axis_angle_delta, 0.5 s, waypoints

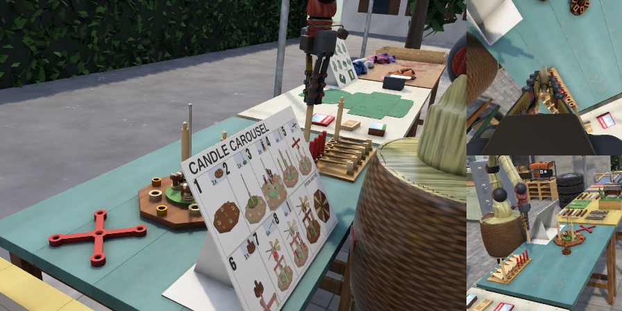R 304 -360 245, -1 -2 -100, 63 -78 1, 15. Base. Camera 352 740 500, 13 -92 -38, -99 -16 5

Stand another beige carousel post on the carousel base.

position: 11.9 16.5 -0.1; rotation: 0.94 -0.34 0.04 0.7; gripper: 0.0
base: 0.0 0.0 0.0
